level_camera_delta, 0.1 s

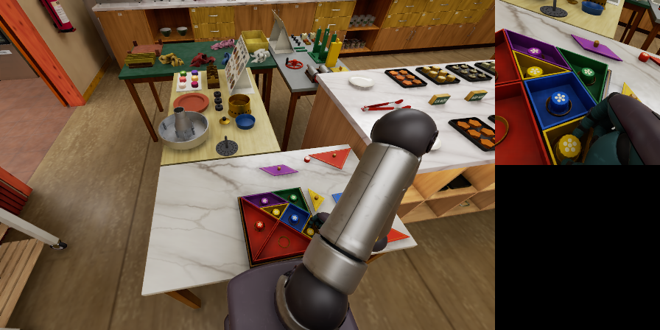R 254 781 320, -39 92 -6, -17 0 99, 16, tips 15 25 124, 15 66 126, 7 44 67, -10 41 60, -21 40 54. Base. Camera 825, 0 76 65, 100 0 0

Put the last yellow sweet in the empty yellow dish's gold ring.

R500502500500500500485t500506499i500494499m500500500r500500500l500500501 B500500500
